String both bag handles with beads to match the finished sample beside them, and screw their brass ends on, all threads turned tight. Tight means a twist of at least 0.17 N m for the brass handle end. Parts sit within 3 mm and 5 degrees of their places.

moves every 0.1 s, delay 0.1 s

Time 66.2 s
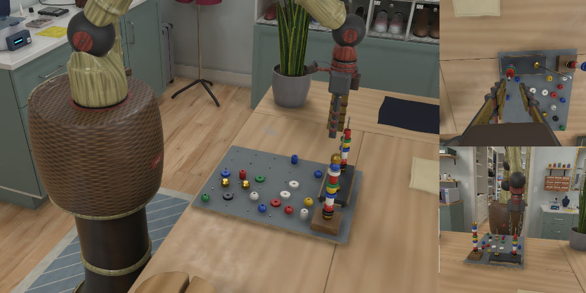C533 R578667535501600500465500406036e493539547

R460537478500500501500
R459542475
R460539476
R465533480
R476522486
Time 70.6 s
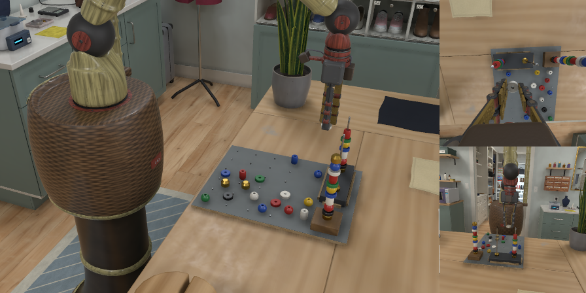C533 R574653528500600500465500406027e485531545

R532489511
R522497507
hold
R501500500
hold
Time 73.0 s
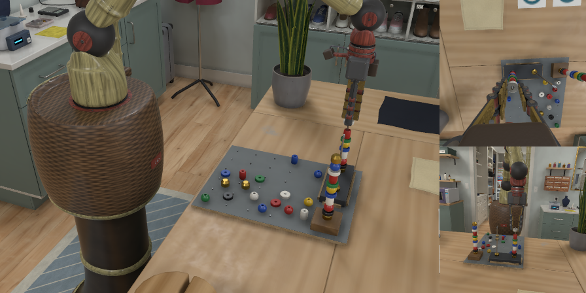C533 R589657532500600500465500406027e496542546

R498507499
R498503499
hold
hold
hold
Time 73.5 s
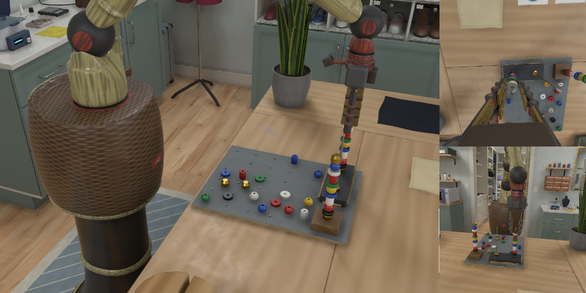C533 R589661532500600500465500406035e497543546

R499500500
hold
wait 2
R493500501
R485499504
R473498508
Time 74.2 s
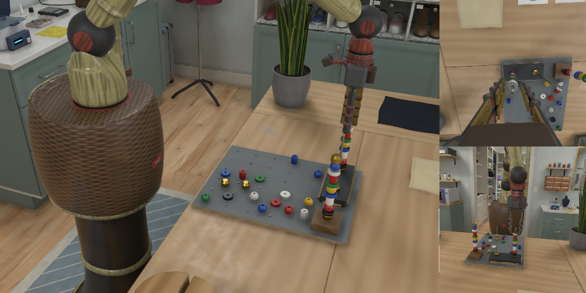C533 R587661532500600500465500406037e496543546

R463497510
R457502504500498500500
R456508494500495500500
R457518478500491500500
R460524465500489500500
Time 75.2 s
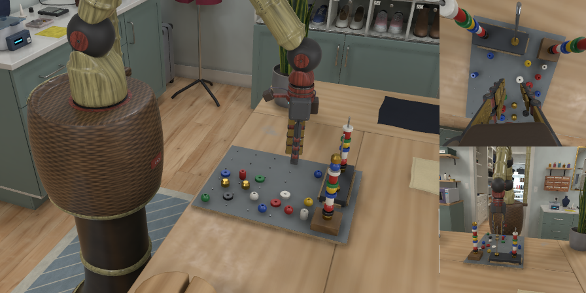C533 R548676513501600501491501400037e480532537

R460528459499487500500
R465525465499489500500
R472520472499491500500
R481513480499493500500
R487508488
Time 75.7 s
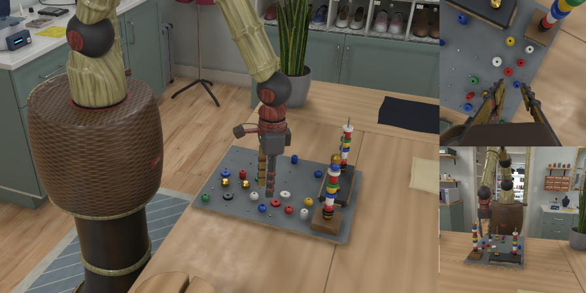C533 R530689495501600501511501401037e476535525

R493504495499498501500
hold
hold
hold
hold
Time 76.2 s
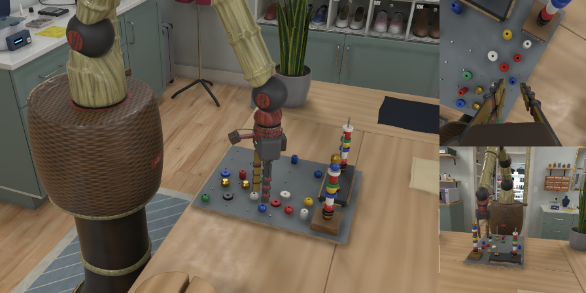C533 R528690493500600500514500401037e476536523

R499501500
hold
R500501501
R500501501
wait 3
R499505500
R499512500
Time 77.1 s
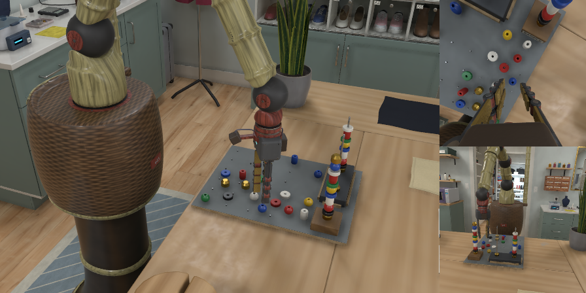C533 R528690493500600500514500401037e476537523

R499521500
R500525500
R499522500
R499515500500500499483
R498507501
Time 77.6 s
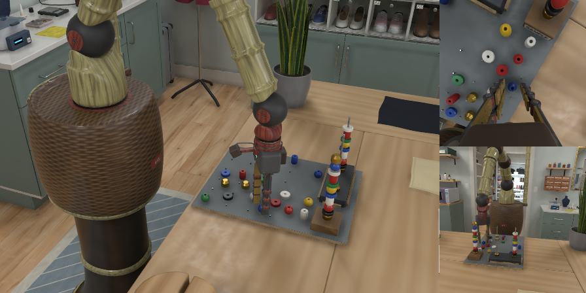C533 R528700493499600500514500401037e480543520

R499503501
hold
R499501500
hold
hold
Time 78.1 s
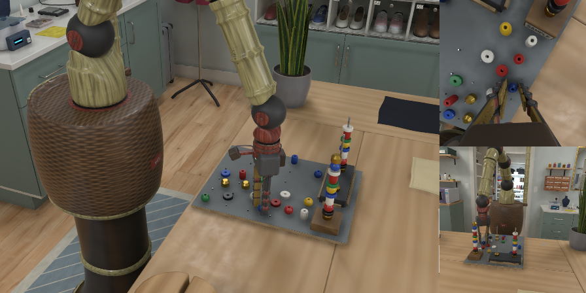C533 R528702493500600500514500401024e481544520

hold
hold
R499494500500500500490
R500485500500500500490
R501470501500501500490
R504460504500502500500
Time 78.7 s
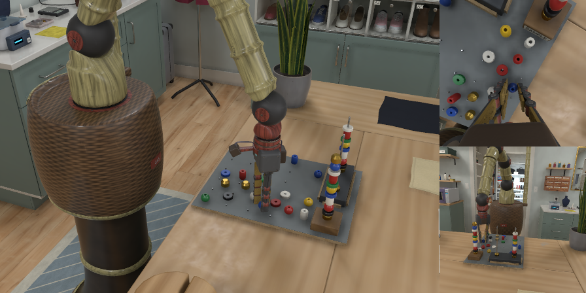C533 R529698493500600500514500401023e480542520

R516455511500505500500
R529458520500508501500
R540461527500511501500
R546462530500512500500
R547461532501513500500
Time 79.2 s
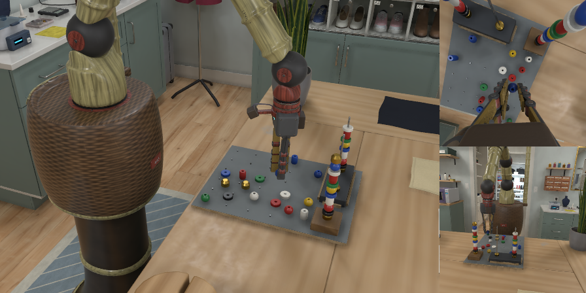C533 R542676502500600499501499400022e476532530

R548461532501514499500
R548460532500514499500
R548461532500514499500
R548462533500513500500
R548464532501512500500
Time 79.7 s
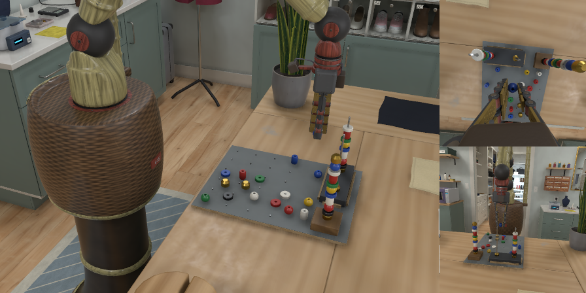C533 R567655518500600499476499403022e481530540

R545474530501509499500
R540485526501506499500
R528495520500503499500
R518499512
R507501505
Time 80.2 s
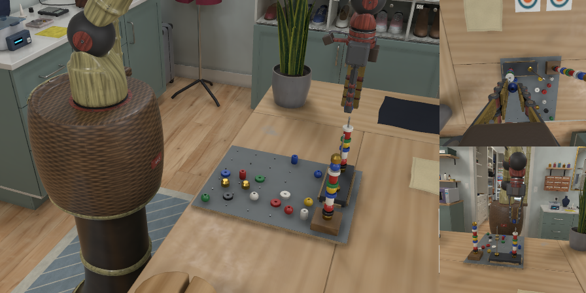C533 R587645532499600500465499406022e491536547

hold
R498500499
hold
hold
R499506499
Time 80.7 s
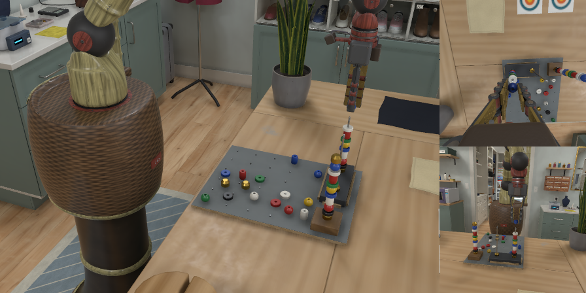C533 R589646532500600500465500406022e492537547

R498511499
R498514499
R498514499
R498516499
R498517500
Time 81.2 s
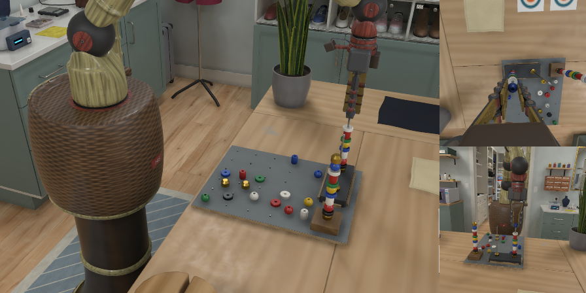C533 R589651532500600500465500406022e494539547

R498516500
R498514500500501500510
R499509499
R499504499
hold
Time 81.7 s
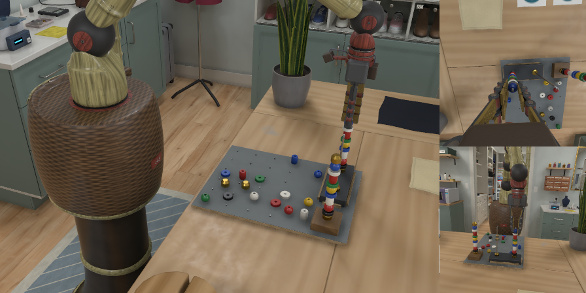C533 R589658532500600500464500407022e496542547

hold
hold
hold
hold
hold
hold
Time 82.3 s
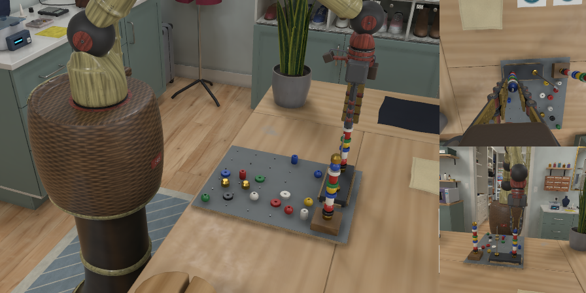C533 R589658532500600500464500407028e496542547

hold
hold
hold
R498500499
R498499499
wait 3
R492500501500500500509
R484499504
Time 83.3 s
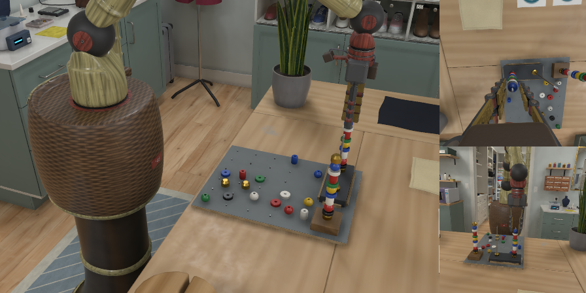C533 R589658532500600500464500407032e496542547

R471499507500499500500
R460502506
R451510497501498500500
R447519486501497500500
R444526478500496500500
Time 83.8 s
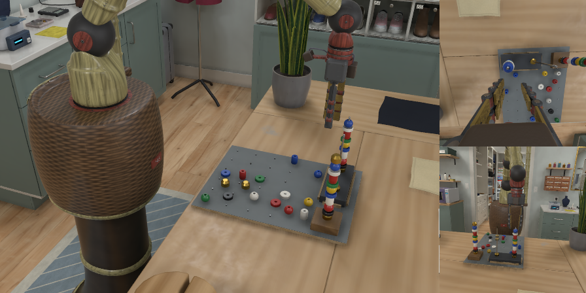C533 R573659534500600500466500406041e486533548

R442528476500495501500
R441527476500495501500
R440527476500495500500
R440527476500495500500
R439527476500496501500
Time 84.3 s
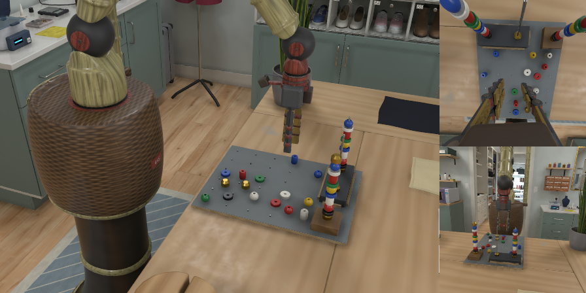C533 R544673523501600500473500404041e475528542

R440528476500496501500
R442528477499495501500
R447525480499495500500
R456520483
R468514488500498501500
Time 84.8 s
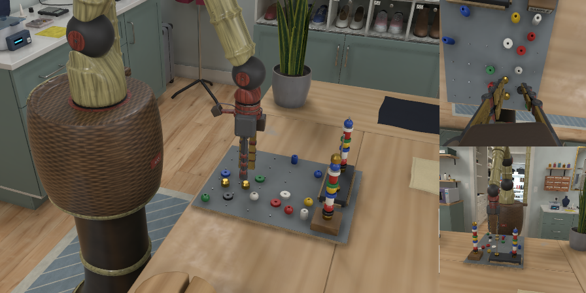C533 R515686511501600500481500402041e467528533

R480509492
R491504496
R497502499499500500500
hold
hold
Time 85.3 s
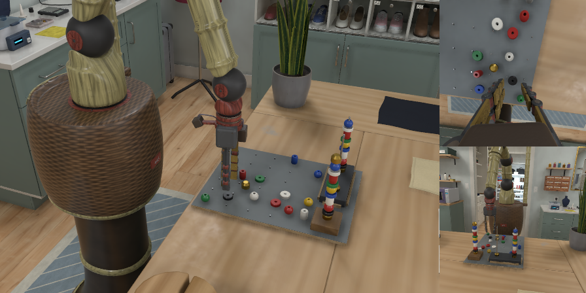C533 R505691507500600500483500401041e465529529

hold
hold
hold
R500501501
hold
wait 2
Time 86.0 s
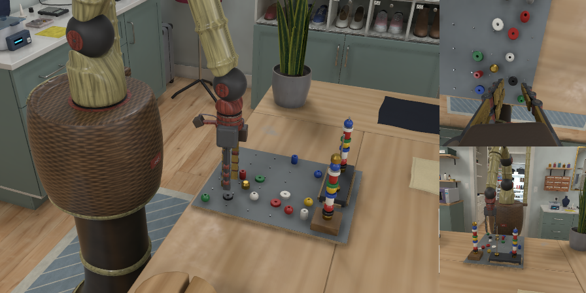C533 R506691508500600500483500401041e465529530

R499505500
R499511500
R499520500
R500526500
R499523500
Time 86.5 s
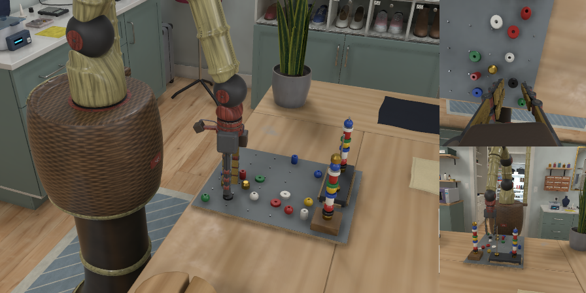C533 R506696508500600500483500401041e468532528

R499515500500500500484
R499507500
hold
R499501500
hold
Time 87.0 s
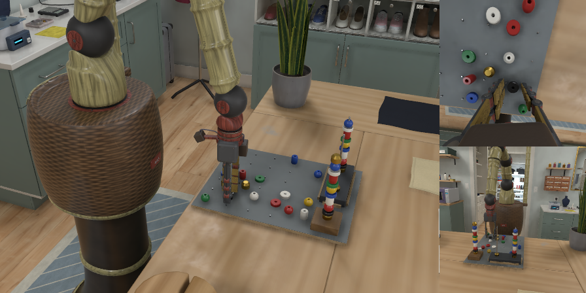C533 R506702508500600500483500401041e472537526

R499501500
hold
hold
R499502499500500500496
hold
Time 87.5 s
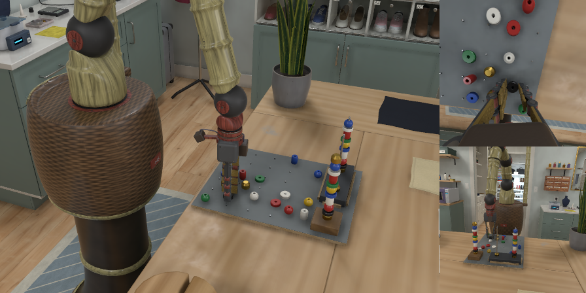C533 R506702508500600500483500401028e472537526

hold
hold
R499495501500500500490
R499486501
R501470500
R506459500
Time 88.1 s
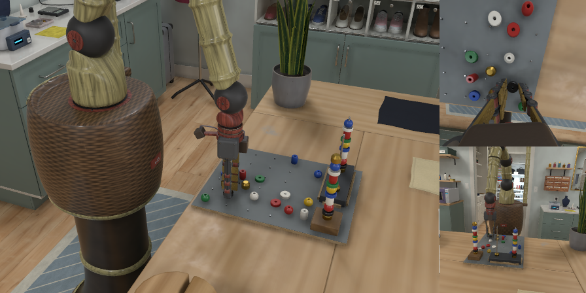C533 R506698508500600500483500401027e470535527

R522454500500502500500
R537458501500503500500
R551460501500504500500
R557462502500505500500
R560461502500506500500
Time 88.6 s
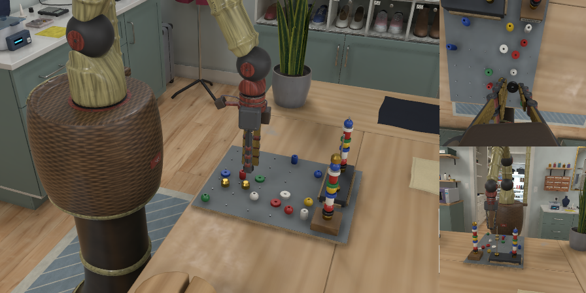C533 R522676508500600500479500402027e465524534

R559461502500506500500
R559461501500505499500
R558461501500505499500
R558462501501505499500
R558464502500505499500
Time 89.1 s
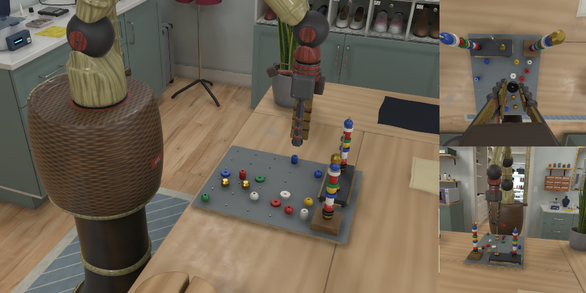C533 R553655508499600500469499405027e473525537

R556474501500504499500
R550484501500503499500
R536495501
R522499500
R509501500
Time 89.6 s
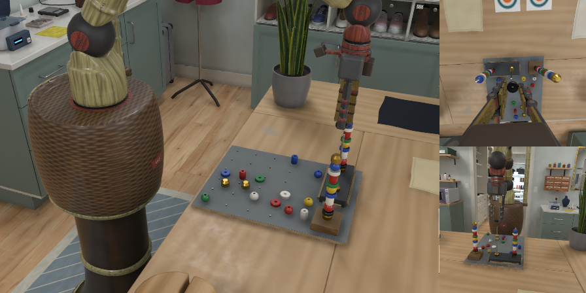C533 R578645509499600500464500407027e486534537

hold
hold
hold
hold
R499501500
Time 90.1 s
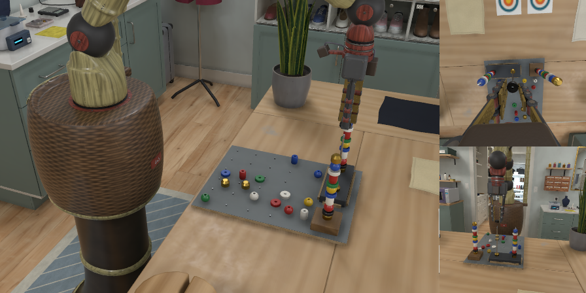C533 R580645509500600500464500407027e487535537

hold
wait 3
R498500499
hold
hold
hold
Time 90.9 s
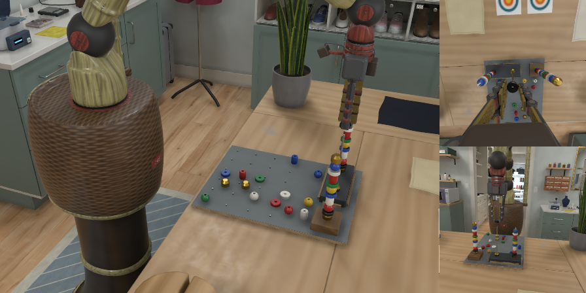C533 R580645509500600500464500407027e487535537

R498506500
R499511499
R499514499
R499513499
R498515500
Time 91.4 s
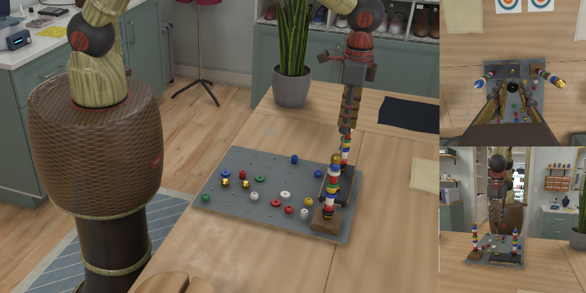C533 R580649509500600500464500407027e488536536

R498518500
R499527500
R499537499
R499546500
R499547500
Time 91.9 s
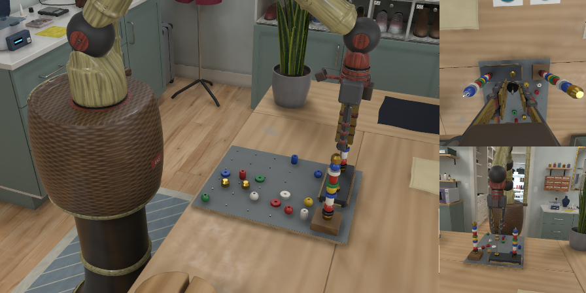C533 R580663509500600500464500407027e492542535

R498546500
R498541500
R499529499
R498519500500500499510
R499508500
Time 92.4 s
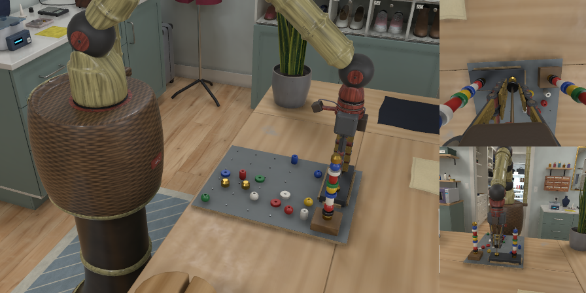C533 R580683509500600500464500407027e498552533

R498504500500500500500
hold
hold
hold
hold
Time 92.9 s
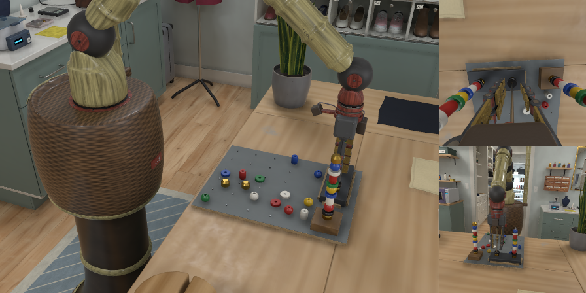C533 R580684509500600500464500407037e499554533

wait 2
R495497501
R489493503
R479485507
R471479510
R465478509
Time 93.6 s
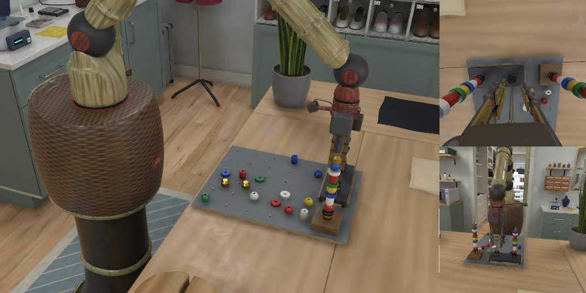C533 R576682510500600500464500407037e496549534

R464484503500501500500
R466497491500502501500
R469511479500503501500
R470523468501504501500
R469529463501505500500
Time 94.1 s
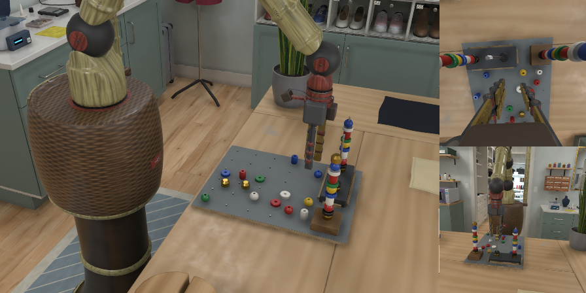C533 R559677509500600500462500407037e485538534

R472528464500504500500
R476523470499503500500
R483516480499502500500
R489510488499502500500
R494505495
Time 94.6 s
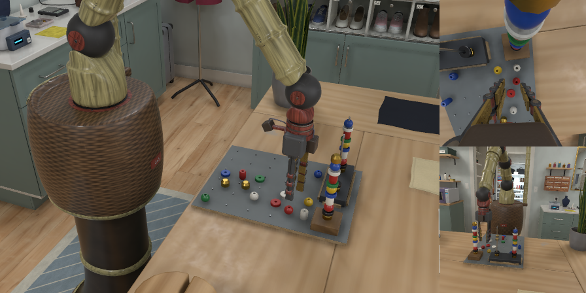C533 R547689493500600500456500410037e484543524

hold
R499500500
hold
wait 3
R500501500
hold
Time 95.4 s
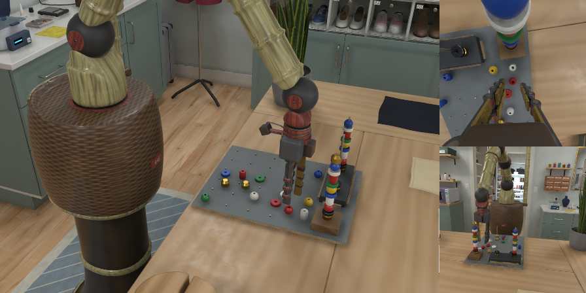C533 R545690491500600500455500411037e483543523

hold
hold
R499505500
R499511500
R499520500
R500526500
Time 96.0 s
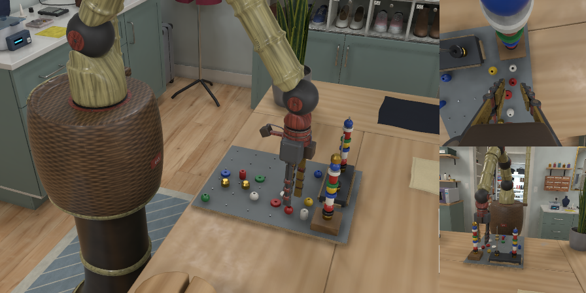C533 R546692491500600500455500411037e484545522

R499524500
R500515500500500500483
R499506500
R499503501
hold
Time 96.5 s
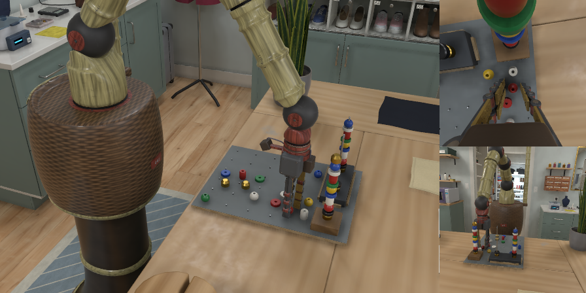C533 R546701491500600500455500411037e488551520

hold
R499500500
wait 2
R499501500500500500495
hold
R499500500
hold
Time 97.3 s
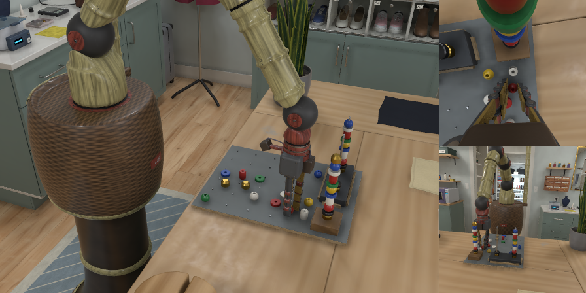C533 R546702491500600500455500411023e488551520

R499499500500500500490
R499494500
R499485500
R501468501
R504454503
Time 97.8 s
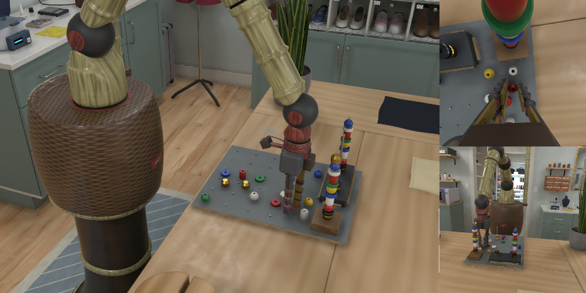C533 R546699491500600500455500411022e487549521

R514444508500498500500
R524441514501497500500
R532439517501496500500
R535440518500496501500
R536441519500496501500
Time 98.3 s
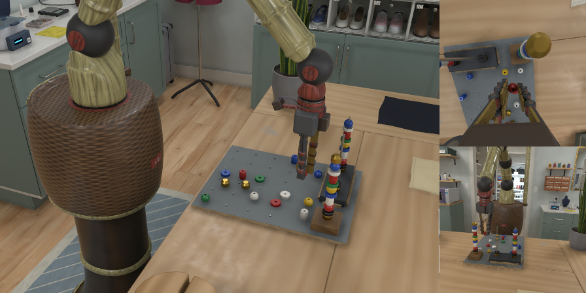C533 R555671496501600500458500409022e481536528

R536444520500496500500
R537456521
R537472521501498500500
R530488516
R521497511
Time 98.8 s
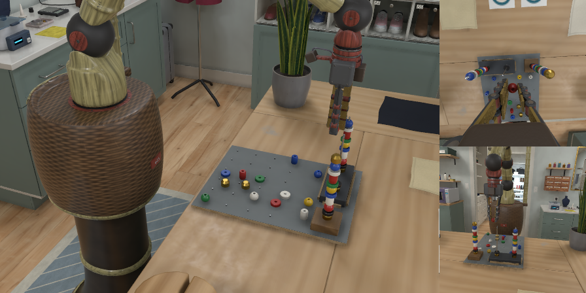C533 R574646506500600500464500407022e484533536

R509501505
hold
hold
hold
hold
